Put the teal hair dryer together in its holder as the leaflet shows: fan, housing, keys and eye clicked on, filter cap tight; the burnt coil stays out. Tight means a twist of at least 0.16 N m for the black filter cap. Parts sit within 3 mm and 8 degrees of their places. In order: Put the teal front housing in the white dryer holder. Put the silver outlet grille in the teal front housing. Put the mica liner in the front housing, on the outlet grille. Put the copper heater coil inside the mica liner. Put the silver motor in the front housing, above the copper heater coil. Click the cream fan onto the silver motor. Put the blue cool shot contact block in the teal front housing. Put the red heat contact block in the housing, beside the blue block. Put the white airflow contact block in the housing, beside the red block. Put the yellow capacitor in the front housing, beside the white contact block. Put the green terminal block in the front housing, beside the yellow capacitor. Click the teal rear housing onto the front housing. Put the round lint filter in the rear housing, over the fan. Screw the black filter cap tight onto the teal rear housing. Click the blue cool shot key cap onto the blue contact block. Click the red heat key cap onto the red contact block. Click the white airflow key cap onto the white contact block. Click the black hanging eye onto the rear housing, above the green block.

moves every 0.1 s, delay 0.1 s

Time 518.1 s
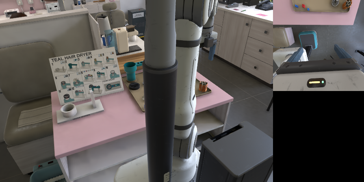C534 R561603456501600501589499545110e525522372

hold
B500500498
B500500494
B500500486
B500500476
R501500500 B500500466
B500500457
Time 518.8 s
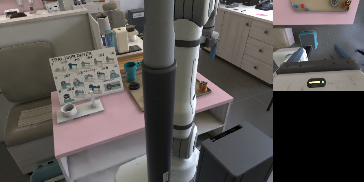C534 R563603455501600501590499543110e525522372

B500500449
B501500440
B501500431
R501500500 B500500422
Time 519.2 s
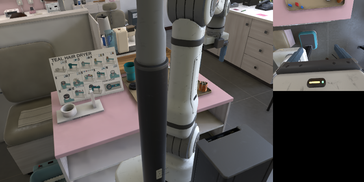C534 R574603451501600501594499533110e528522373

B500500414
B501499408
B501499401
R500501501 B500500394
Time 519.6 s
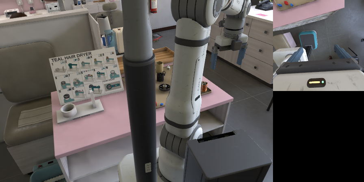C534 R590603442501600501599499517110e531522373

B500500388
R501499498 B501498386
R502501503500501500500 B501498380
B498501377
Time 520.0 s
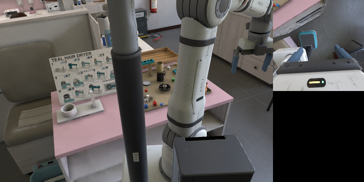C534 R606602429501600501600499498110e535522373

B500498376
B503495379
B501499382
B499502384
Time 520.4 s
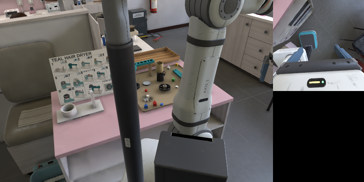C534 R625603406501600500596499471110e540522371

B502496389
B501496391
B498502395
B500499394
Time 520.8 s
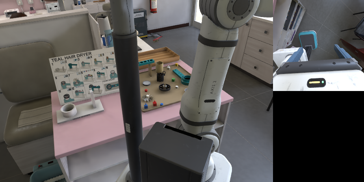C534 R636604380500600500585500447110e544522368

B502494402
B498499408
B497501410
B499496416
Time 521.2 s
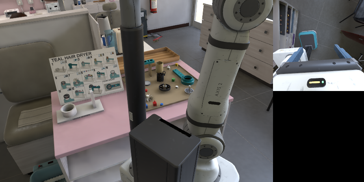C534 R639604354500600500569500428110e546523364

B499495418
B497499422
R495496493 B498497424
B501494434
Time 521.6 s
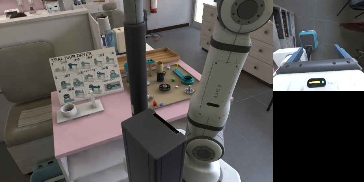C534 R635603335501600500555499416110e548523361

B500496440
B498498447
B499496455
R501501502500499500500 B499495463
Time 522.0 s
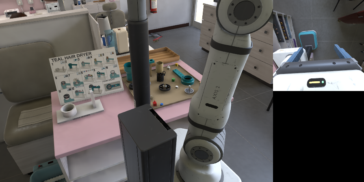C534 R631602322501600499543499410110e549522359

B499496471
B499496479
B502495490
R501501502 B511495507
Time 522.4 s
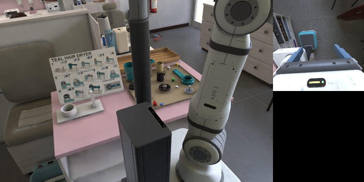C534 R629602316501600499539499408110e549522358

B523496529
R497500502 B532497553
R497500503 B537499574
B536500584
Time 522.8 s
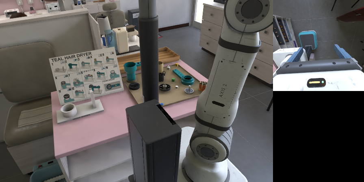C534 R640603322501600499540499409110e560522363

B530501580
B517500563
B506502544
B502505527
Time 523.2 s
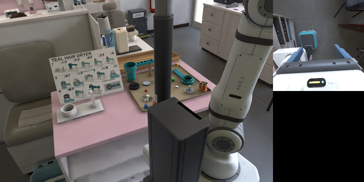C534 R654603339501600499553499415110e567522368

R499500499 B502506529
B503506538
B505506548
B506506559
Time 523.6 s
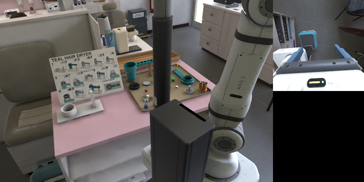C534 R655603345501600500557499418110e567522369

B506506569
B506506578
B508507587
R499500500 B509507595
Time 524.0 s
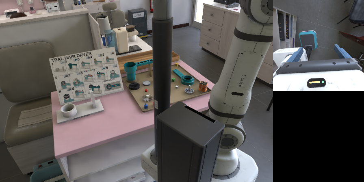C534 R658603361501600500568499426110e568522373

R497500501 B510506603
B509506609
B511508612
B510507611
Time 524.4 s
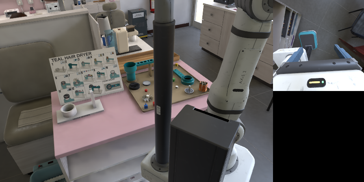C534 R659603386501600500582499443110e568522379

R499500501 B508505610
R506500497500499501500 B510508610
B513512598
B509505584
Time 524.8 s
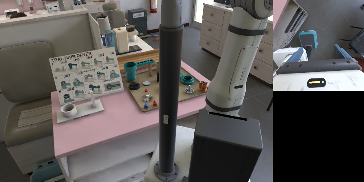C534 R652603417501600501595500468110e566522387

B508505584
R506500498 B509510572
B506508564
R501500499500501500500 B504506558
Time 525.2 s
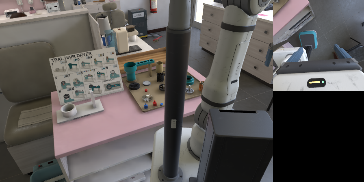C534 R637603446501600500600499491110e563522394

B504509551
B502510540
R496499502 B499508531
B499509524
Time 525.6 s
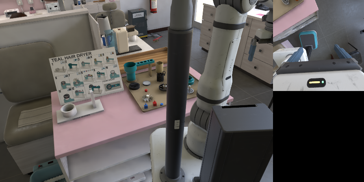C534 R629603457501600500600499502110e561522397

B499510515
B501510517
B507510530
B515510545
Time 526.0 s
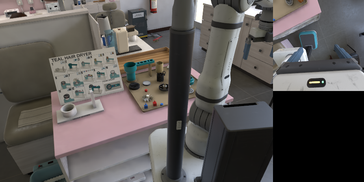C534 R626602461501600501600499507110e560522399

B521510554
B523507559
B525508566
R500500500 B525509568
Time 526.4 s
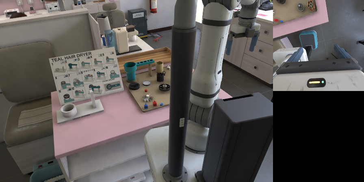C534 R612602478501600501598499521110e556522407

R494500502 B521507561
B515506548
B509509526
hold
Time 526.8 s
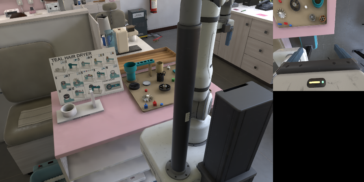C534 R593603497500600501593500538110e550522417

R500500499
hold
R501500500
hold
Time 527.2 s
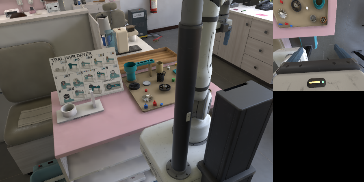C534 R592603497500600501592500539110e550522417

hold
hold
hold
R493503506500497500500 B500500500
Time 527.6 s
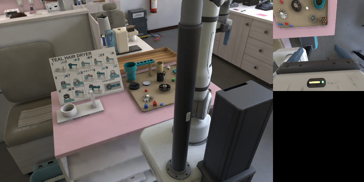C534 R592603497500600501592499539110e550522417

R485506512500494500500
R474512521500488500500
R465516529500484500500
R459519533500482500500
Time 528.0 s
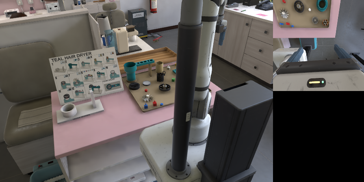C534 R584606503500600501587499549110e550523421

R458518534500482500460
R458518534500481501460
R458519534500481501460
R458520535500481501460
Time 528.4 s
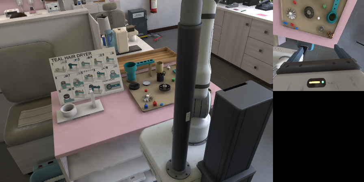C534 R568613515501600500573499568105e550524429

R457519535501482501460
R457518534501482501500
R458518534501481500500
R458519535500481500500
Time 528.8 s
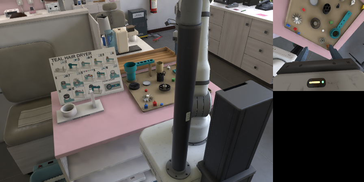C534 R548621530500600500550500586064e546528446

R458519535500481501500
R458519535500481501500
R458519534501481501500
R458519534501482500500
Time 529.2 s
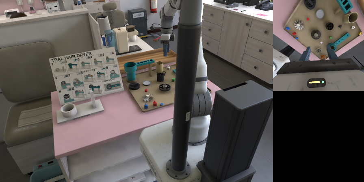C534 R532628542500600499528500596056e542534457

R458519535501482500500
R458519535500481501500
R459519535500481501500
R459519534500482501500
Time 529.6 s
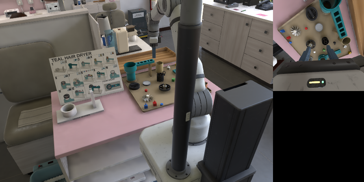C534 R514636555500600500502500600056e533543471

R458518534501482500500
R459518533501482500500
R463517531501483501500
R471515524500488501500
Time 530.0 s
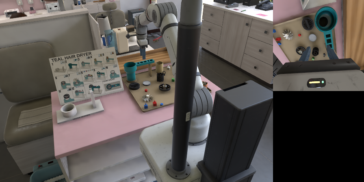C534 R497644568501600500476501597056e523558484

R480512517500494500500
R489509509501498500500
R495507504
R499503501
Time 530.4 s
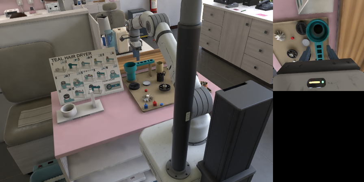C534 R487650576501600500465500594056e517569491

hold
hold
hold
hold
hold
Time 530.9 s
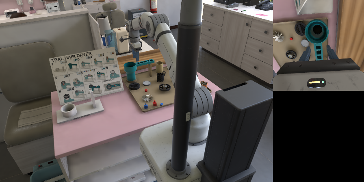C534 R487650576500600500465500594056e517570491

R504507500
R508515501
R507524500
R503527500
R500522499
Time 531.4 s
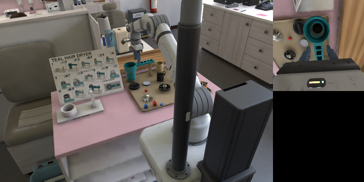C534 R489657576500600500465500594056e518572493

R500513500
R501505500
hold
hold
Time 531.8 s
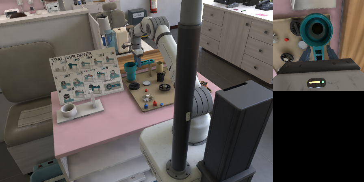C534 R489662576500600500465500594056e518573493

R500499500500500500469
hold
hold
hold
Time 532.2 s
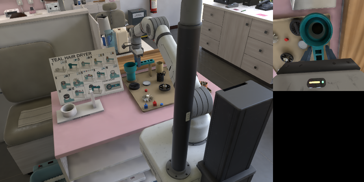C534 R489662577500600500465500594043e518573493

R500500499
hold
hold
hold
